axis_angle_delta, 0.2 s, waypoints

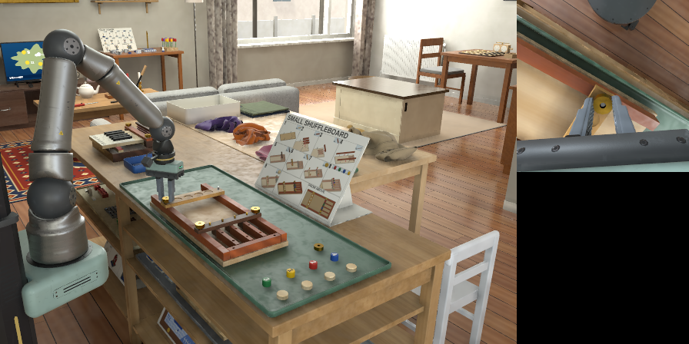R 414 -3 77, 0 0 -100, -33 94 0, 25. Base. Camera -558 -1156 693, 73 59 -34, 63 -78 0

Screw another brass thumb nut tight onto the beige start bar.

position: 0.0 0.0 -0.1; rotation: 0.00 0.00 -1.00 41.8; gripper: 0.0
base: 0.0 0.0 0.0
